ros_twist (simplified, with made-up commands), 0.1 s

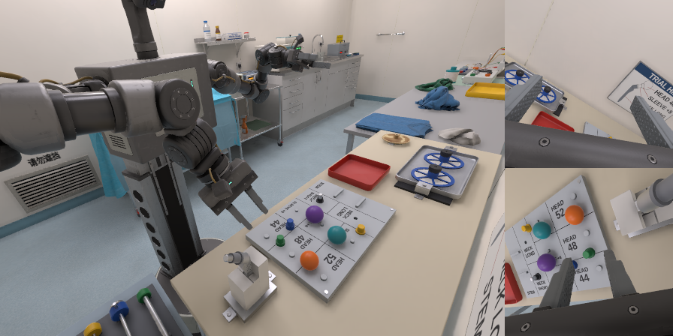R 519 -186 145, 44 25 -86, -37 -83 -42, 37. L 451 454 376, 98 -20 -7, -16 -92 35, 110. Base. Camera 734 -503 489, -48 72 -50, 85 52 -7

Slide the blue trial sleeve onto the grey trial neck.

right_twist: {linear: {x: 0.002, y: 0.138, z: -0.041}, angular: {x: -0.40, y: -0.13, z: 0.55}}
right_gripper: {position: 0.037}
left_twist: {linear: {x: 0.000, y: 0.000, z: 0.000}, angular: {x: 0.00, y: 0.00, z: 0.00}}
left_gripper: {position: 0.110}
cmd_vel: {linear: {x: 0.000, y: 0.000}, angular: {z: 0.00}}
